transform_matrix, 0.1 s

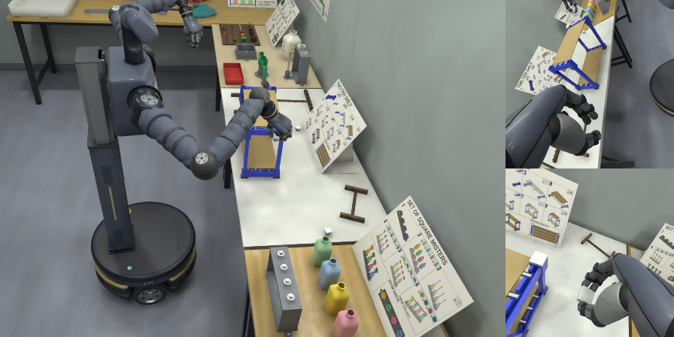R 547 -297 299, -3 26 -96, 95 -29 -11, 20, tips 15 27 124, 24 62 125, 6 63 125, -10 43 56, -22 42 51. L 331 470 338, 0 0 -100, -42 91 0, 16, tips 15 -31 124, 23 -63 125, 7 -62 125, -10 -40 66, -21 -40 59. Base. Camera 51 -1542 1222, 24 73 -63, 96 -25 8
right matrix: 0.313 0.949 -0.034 0.547 0.919 -0.293 0.262 -0.297 0.239 -0.113 -0.964 0.299; gripper: 0.020; thumb: 0.015 0.027 0.124; index: 0.024 0.062 0.125; middle: 0.006 0.063 0.125; ring: -0.010 0.043 0.056; little: -0.022 0.042 0.051
left matrix: -0.906 -0.424 -0.002 0.331 -0.424 0.906 -0.004 0.470 0.003 -0.003 -1.000 0.338; gripper: 0.016; thumb: 0.015 -0.031 0.124; index: 0.023 -0.063 0.125; middle: 0.007 -0.062 0.125; ring: -0.010 -0.040 0.066; little: -0.021 -0.040 0.059
base: 0.000 0.000 0.000

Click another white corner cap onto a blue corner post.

right matrix: 0.270 0.962 -0.037 0.520 0.945 -0.258 0.201 -0.253 0.184 -0.089 -0.979 0.317; gripper: 0.005; thumb: 0.018 0.053 0.115; index: 0.022 0.049 0.120; middle: 0.005 0.050 0.120; ring: -0.010 0.044 0.056
left matrix: -0.906 -0.424 -0.001 0.331 -0.424 0.906 -0.004 0.470 0.003 -0.003 -1.000 0.338; index: 0.023 -0.062 0.125
